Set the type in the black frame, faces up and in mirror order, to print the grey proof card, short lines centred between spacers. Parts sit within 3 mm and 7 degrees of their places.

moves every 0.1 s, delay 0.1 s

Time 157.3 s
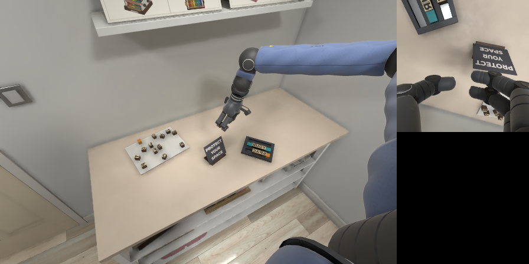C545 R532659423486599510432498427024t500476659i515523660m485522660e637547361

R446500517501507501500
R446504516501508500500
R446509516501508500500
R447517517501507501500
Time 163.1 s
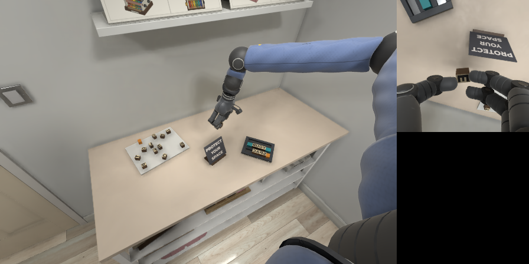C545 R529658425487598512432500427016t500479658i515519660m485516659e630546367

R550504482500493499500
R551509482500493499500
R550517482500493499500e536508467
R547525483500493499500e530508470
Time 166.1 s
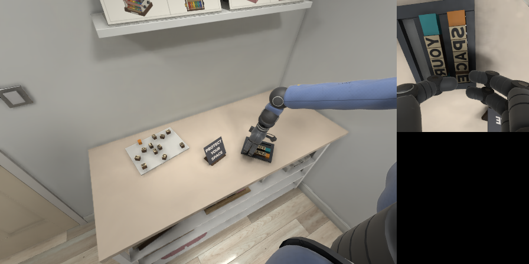C545 R570693411487599510447502415016t500479658i515519660m485516659e657559342

R500502500497500502500
R500503500497500501500
R500503499498500501500
R500502499
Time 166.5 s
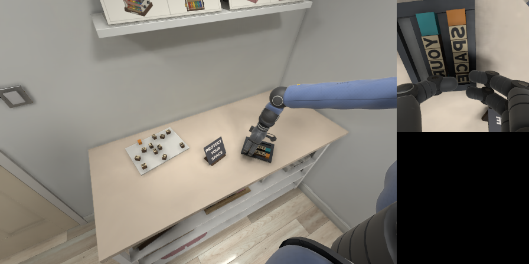C545 R570695411485599506447497415016t500479658i515519660m485516659e656559343

hold
hold
hold
hold
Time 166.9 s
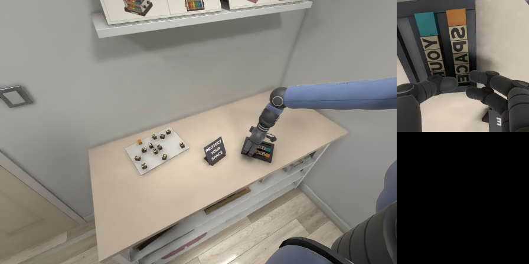C545 R570696411484599505447496415016t500479658i515519660m485516659e656559343

Rt500502499
Rt500501500i500499500
Rt500499500i500501500m500501500
Rt500498500i500502500m500502500
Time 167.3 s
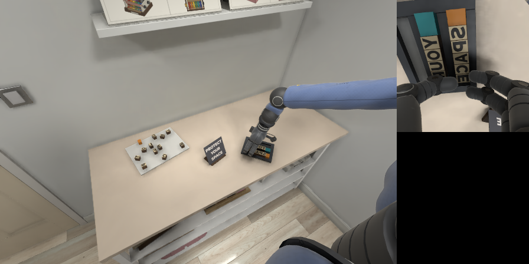C545 R570696411485599505447496415016t500479658i515519661m485516659e656559343

Rt500496500i500503500m500504500
Rt500497500i500503500m500503500
hold
hold
Rt500499500
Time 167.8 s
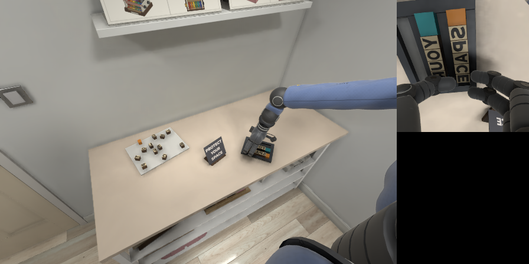C545 R570695411485599505447496415023t500476658i515523661m485520659e656559343

R499496499
R499493499
R499489499m500501501
R499483499m500502501
R494466499499499500500t500500501
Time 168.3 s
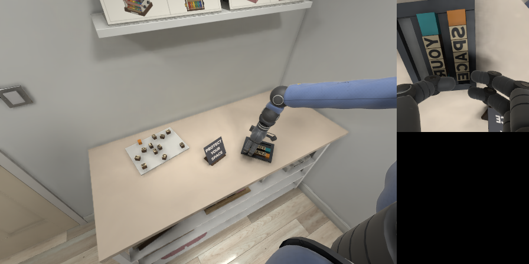C545 R570693411484599506447496415024t500476658i515523661m485520659e656559343

R487450500499498500500
R475445501500496500500
R465449502500494499500e486483516
R454458504500492499500e476483526
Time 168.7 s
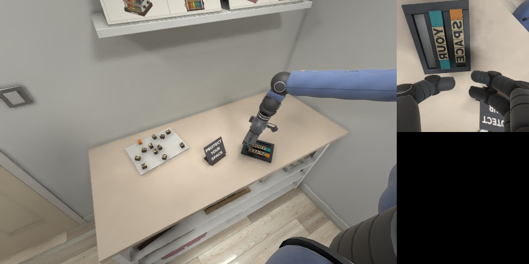C545 R565676412484599505449496414024t500475659i515523661m485522660e657554342

R447467505500491500500e470484530
R444477505499491500500e466489533
R445484504500491500500e464493532
R445489504500491500500e461495532
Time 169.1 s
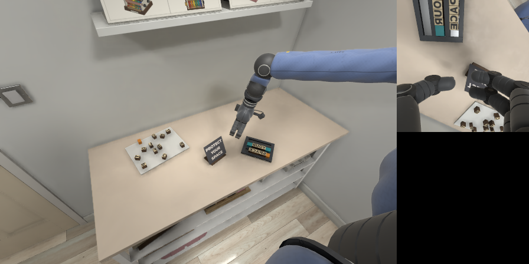C545 R544662414484599503460496408024t500476659i515523661m485522660e645547354

R446492503500490500500e461497530
R445494504500490501500e461498528
R445498504501491501500e460500526
R446502504501491501500e455500526
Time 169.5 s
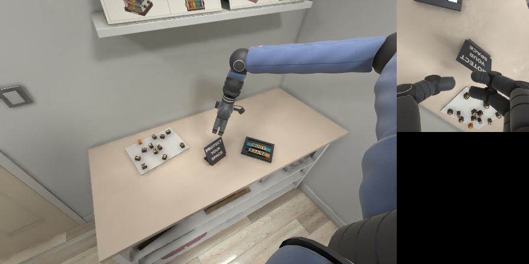C545 R521659416483599501474496404024t500476659i515523661m485522660e628545367

R446507503500491500500
R445513505500491501500
R446522504501491501500
R446525504501491501500
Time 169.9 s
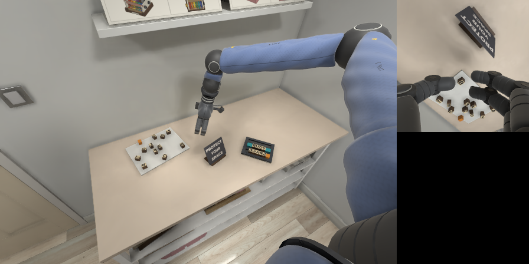C545 R499663418483599498487496401024t500476659i515523661m485522660e608546378

R446526504501491501500e448514518
R446524504501491501500
R446520504501491500500
R446516504501491501500
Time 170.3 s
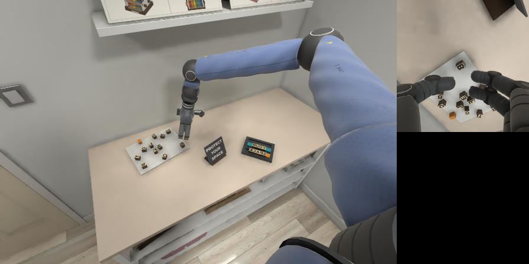C545 R476674420483598496501496400024t500476659i515523661m485522660e586551386

R446515504501491501500
R446513504501491501500
R446510504501491501500e442509505
R446508504501491500500e440507501
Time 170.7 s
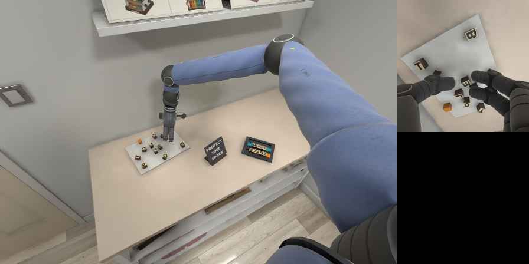C545 R453681422483598493514496401024t500476659i515523661m485522660e563556390

R446505505502491500500e441507498
R446505504501491501500e440506496
R447504504501491501500e440508493
R452504503501492501500e445510491
